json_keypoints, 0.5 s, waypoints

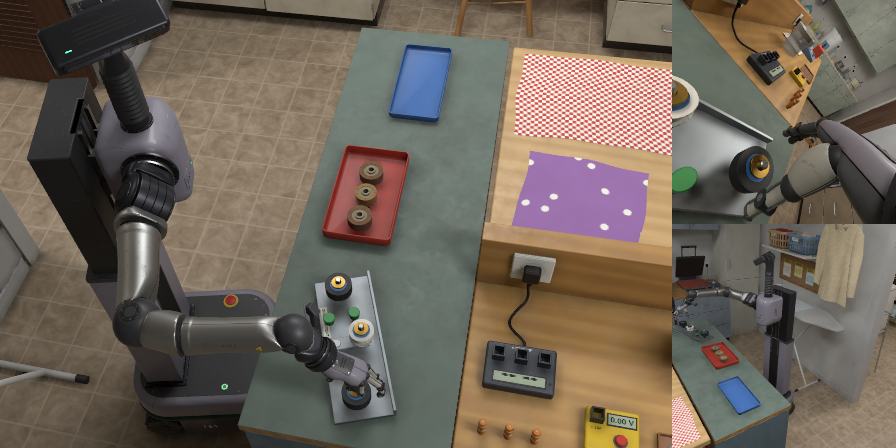R 480 -510 995, 2 -1 -100, 96 -29 2, 81, tips 13 -11 103, 20 89 104, 5 89 105, -8 34 55. Base. Camera 528 -1163 2381, -5 60 -80, 100 -1 -7
{"arm": {"points": [478.4, -508.7, 1115.4, 432.2, -494.9, 994.5, 528.3, -524.5, 996.3], "thumb": [12.6, -10.5, 103.2], "index": [20.1, 89.2, 104.2], "middle": [5.0, 89.2, 104.9], "ring": [-8.3, 34.0, 55.1]}, "base": [0.0, 0.0, 0.000]}

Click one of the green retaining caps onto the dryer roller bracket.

{"arm": {"points": [454.3, -459.3, 1121.5, 423.5, -451.4, 1001.4, 486.2, -467.2, 1001.7], "thumb": [12.7, 11.9, 104.6], "index": [20.0, 64.8, 105.3], "middle": [4.9, 66.8, 105.0], "ring": [-8.3, 33.8, 54.9]}, "base": [0.0, -0.1, 0.000]}
